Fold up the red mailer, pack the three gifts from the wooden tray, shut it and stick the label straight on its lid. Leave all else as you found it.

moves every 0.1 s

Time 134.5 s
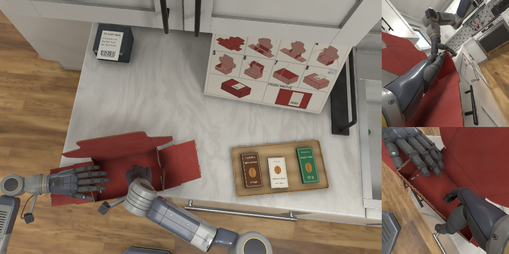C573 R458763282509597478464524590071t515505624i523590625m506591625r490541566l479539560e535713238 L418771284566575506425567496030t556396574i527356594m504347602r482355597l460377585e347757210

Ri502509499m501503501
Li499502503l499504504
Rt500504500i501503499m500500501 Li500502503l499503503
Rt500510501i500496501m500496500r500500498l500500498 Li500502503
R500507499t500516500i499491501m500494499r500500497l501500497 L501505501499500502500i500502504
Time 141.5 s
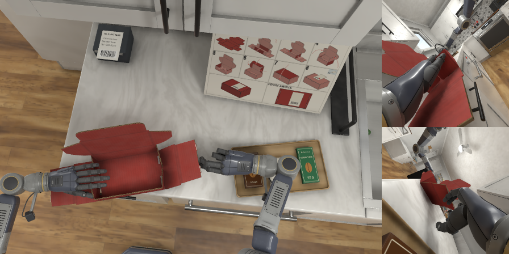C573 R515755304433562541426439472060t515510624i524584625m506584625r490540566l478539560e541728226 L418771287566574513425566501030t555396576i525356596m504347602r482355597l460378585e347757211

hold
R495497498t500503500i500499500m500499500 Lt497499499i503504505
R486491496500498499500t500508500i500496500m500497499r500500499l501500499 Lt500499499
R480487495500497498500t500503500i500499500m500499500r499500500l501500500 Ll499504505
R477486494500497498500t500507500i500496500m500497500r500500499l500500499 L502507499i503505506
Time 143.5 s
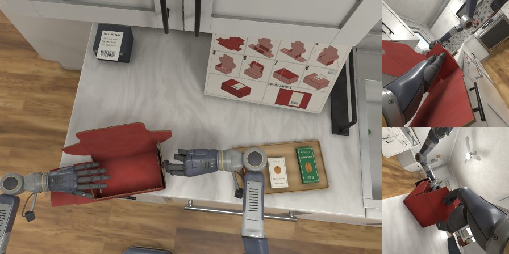C573 R488740300433567532426445461052t515513624i523580625m506580625r490540566l479539560e542732222 L418770287566574513425566500028t556396574i527359598m504347602r482355597l460376584e347756211

Lt497500501i502503504
Ll499504503
Li502502503
R497500500e502497500 Lt497499500i502502502l498503502
R492501499 Lt499500500l498503501
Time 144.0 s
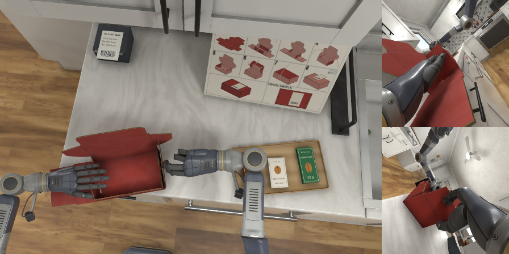C573 R487740300433567532426445461052t515513624i523580625m506580625r490540566l479539560e542732222 L418770287566574513425566501030t556397575i527357597m504347602r482355597l461378587e347756211

R488502498 Ll498503501
R486504498 Ll497502501
R486505498 Lt501500500l497502500
R487506497 Ll497502500
R489507497i500501500 Ll497501499
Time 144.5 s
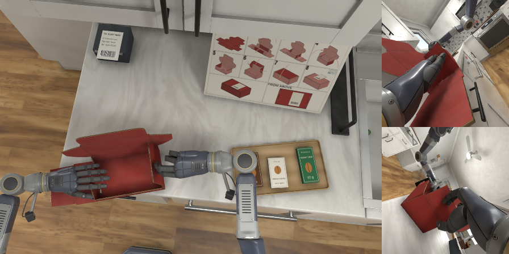C573 R481742299433567533426445461052t515513624i523579625m506580625r490540566l479539560e541734222 L418770287566574513425566501030t557397574i527357597m504347602r482355597l461378586e347756211

Lt498499500l497501498
R498502500 Lt496499500l497500497
R499500500 Lt496499500i503503504l498500497
Ri501501501 Lt496499501l500500498
Lt499499501
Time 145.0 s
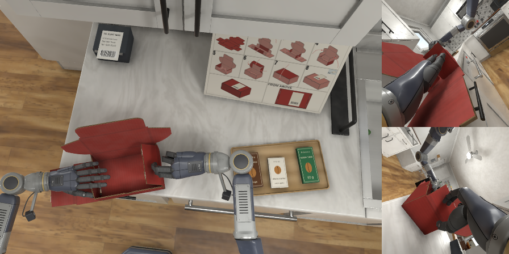C573 R479743298433567532426445461052t515513624i523580625m506580625r490540566l479539560e540735221 L417771288565575512425566499030t555396574i526355595m504347602r482355597l458376581e347756211

Li503505506
Lt497499500l501501502
Li503505506
Lt498499500i503505506l501501503
R496503499 Lt498499500l500502503
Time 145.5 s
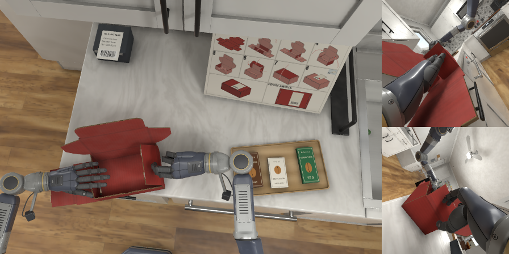C573 R479743298433567532426445461052t515513624i524580626m506580625r490540566l479539560e540735221 L417771288565575512425566499030t555396575i526355595m504347602r482355597l459376581e347756211

R492505499 L503506497500501502500l500502503
R489506499500499499500 L503506496499501502500t499499500i503506507l500502503
R489506499i500501499 L503506495t496499500l501502504
R489507499 Lt495498500i504506507
R490507498 Lt498499500
